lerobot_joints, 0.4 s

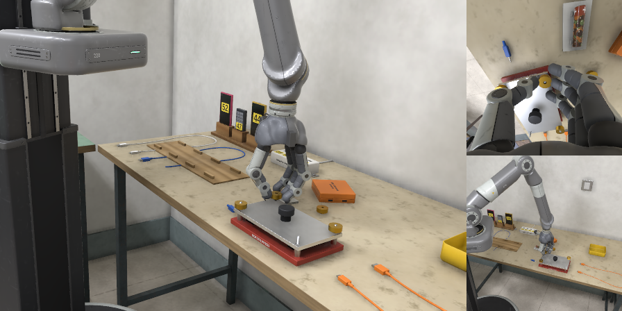R joints -24 51 -5 112 10 20 -43, 512 160 67, 0 0 -100, 71 70 1, 22, tips 0 -22 176, 30 16 176, 0 23 178, -30 15 176. Torso joints 887. Base. Camera 874 -800 458, -42 86 -30, 89 46 5
{"j1.pos": -24.0, "j2.pos": 50.9, "j3.pos": -5.4, "j4.pos": 112.0, "j5.pos": 9.7, "j6.pos": 20.2, "j7.pos": -43.0, "grip.pos": 14, "thumb_x.pos": 0.0, "thumb_y.pos": -22.3, "thumb_z.pos": 176.1, "index_x.pos": 30.3, "index_y.pos": 15.6, "index_z.pos": 176.3, "middle_x.pos": 0.0, "middle_y.pos": 23.0, "middle_z.pos": 177.8, "ring_x.pos": -30.3, "ring_y.pos": 14.5, "ring_z.pos": 176.1, "t1.pos": 887.5, "forward.pos": 0.0, "left.pos": 0.0, "turn_left.pos": 0.0}

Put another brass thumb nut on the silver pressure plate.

{"j1.pos": -33.0, "j2.pos": 52.4, "j3.pos": -15.6, "j4.pos": 112.1, "j5.pos": 32.0, "j6.pos": 23.8, "j7.pos": -13.1, "grip.pos": 5, "thumb_x.pos": 0.0, "thumb_y.pos": -14.9, "thumb_z.pos": 173.4, "index_x.pos": 30.3, "index_y.pos": 15.7, "index_z.pos": 176.2, "middle_x.pos": 0.0, "middle_y.pos": 12.8, "middle_z.pos": 174.7, "ring_x.pos": -30.3, "ring_y.pos": 14.6, "ring_z.pos": 176.1, "t1.pos": 887.6, "forward.pos": -0.2, "left.pos": 0.0, "turn_left.pos": 0.0}
